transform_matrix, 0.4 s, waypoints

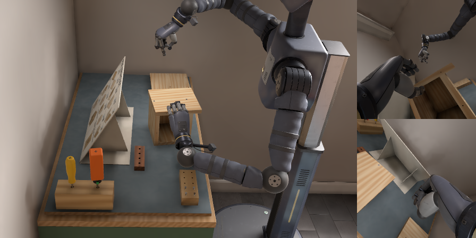R 538 -181 308, 0 0 -100, 91 42 0, 0, tips 21 44 80, 17 47 124, 6 44 74, -10 40 66, -22 38 60. L 451 115 190, 26 -91 -31, -8 30 -95, 44, tips 15 -17 124, 21 -77 125, 4 -77 125, -12 -78 122, -28 -79 109. Base. Camera 443 1512 1093, 0 -83 -55, -100 -5 8
right matrix: -0.422 0.907 0.002 0.538 0.907 0.422 -0.001 -0.181 -0.002 0.001 -1.000 0.308; gripper: 0.000; thumb: 0.021 0.044 0.080; index: 0.017 0.047 0.124; middle: 0.006 0.044 0.074; ring: -0.010 0.040 0.066; little: -0.022 0.038 0.060
left matrix: -0.962 -0.083 0.260 0.451 -0.273 0.298 -0.915 0.115 -0.002 -0.951 -0.310 0.190; gripper: 0.044; thumb: 0.015 -0.017 0.124; index: 0.021 -0.077 0.125; middle: 0.004 -0.077 0.125; ring: -0.012 -0.078 0.122; little: -0.028 -0.079 0.109
base: 0.000 0.000 0.000

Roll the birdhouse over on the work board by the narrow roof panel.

right index: 0.017 0.047 0.125; middle: 0.006 0.044 0.075; ring: -0.010 0.041 0.066
left matrix: -0.962 -0.084 0.261 0.464 -0.274 0.299 -0.914 0.070 -0.001 -0.951 -0.310 0.175; gripper: 0.045; little: -0.028 -0.080 0.109
